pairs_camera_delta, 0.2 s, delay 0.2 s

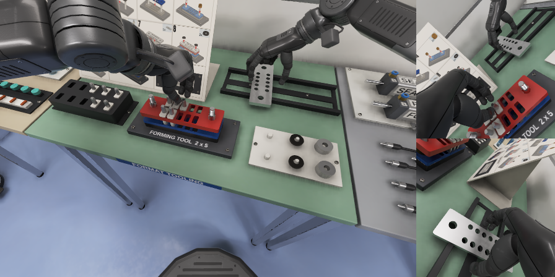R 171 -177 558, 0 58 82, -96 -23 16, 72, tips 15 3 124, 24 90 125, 6 90 125, -10 40 66, -22 39 60. L -59 -98 421, 4 49 87, -48 77 -42, 9, tips 14 -33 124, 24 -56 126, 6 -58 126, -10 -42 61, -21 -40 55. Camera 395, 0 -58 -82

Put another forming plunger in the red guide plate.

R: position x=+0 y=+0 z=+0 rotation rx=+0.0 ry=+0.1 rz=+0.0 grip=-1 thumb thumb_x=+0 thumb_y=+0 thumb_z=+0 index index_x=+0 index_y=+0 index_z=+0 middle middle_x=+0 middle_y=+0 middle_z=+0 ring ring_x=+0 ring_y=+0 ring_z=+0 little little_x=+0 little_y=+0 little_z=+0 | L: position x=-85 y=-30 z=+2 rotation rx=-0.7 ry=+0.4 rz=+0.7 grip=+10 thumb thumb_x=+1 thumb_y=+4 thumb_z=+0 index index_x=+0 index_y=-8 index_z=+0 middle middle_x=+0 middle_y=-6 middle_z=-1 ring ring_x=+0 ring_y=+1 ring_z=+5 little little_x=+0 little_y=+1 little_z=+4
